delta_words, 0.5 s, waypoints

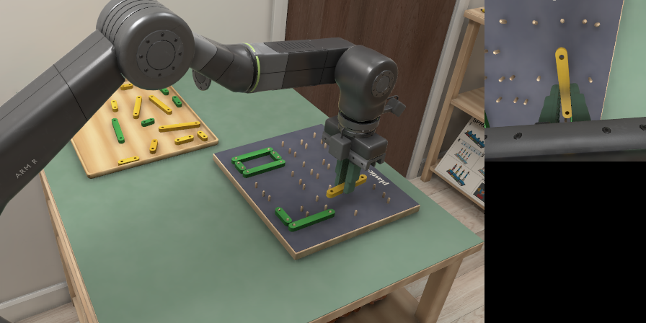R 213 586 740, -1 100 0, 57 0 -82, 13. Base. Camera 654, 2 59 81, 100 -3 0

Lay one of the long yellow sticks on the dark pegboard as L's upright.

R right 50 down 13 near 19 cw 7 close 13 B500500500
